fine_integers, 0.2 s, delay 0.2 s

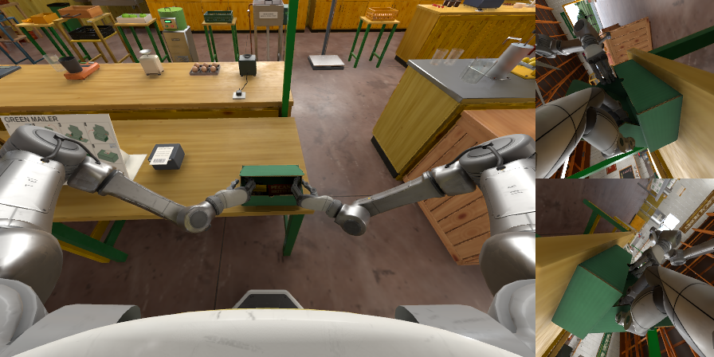R 548 -121 906, 96 26 -3, -26 97 1, 0, tips 17 38 133, 24 51 135, 6 53 134, -12 57 130. L 548 101 911, 96 -2 -29, 1 100 -1, 21, tips 15 -32 134, 25 -69 136, 7 -69 135, -12 -70 131. Base. Head 0 52. Camera 131 0 1462, 62 0 -78, 0 -100 0
54848,-12140,90647,-2068,15958,2104,0,1652,3756,13300,2398,5063,13452,646,5257,13393,-1155,5742,12953,54761,10129,91070,58,18670,-189,2087,1547,-3185,13428,2500,-6867,13561,664,-6916,13515,-1153,-6977,13104,0,0,0,8,8989

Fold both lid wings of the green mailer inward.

54867,-12214,90583,-2090,15958,2077,30,1247,5849,12533,1923,3087,12394,639,4853,13106,-1156,5724,12944,53238,10564,91285,98,18683,35,2043,1502,-3211,13422,2423,-6880,13490,666,-6897,13508,-1157,-6999,13110,2,14,-4,26,8988
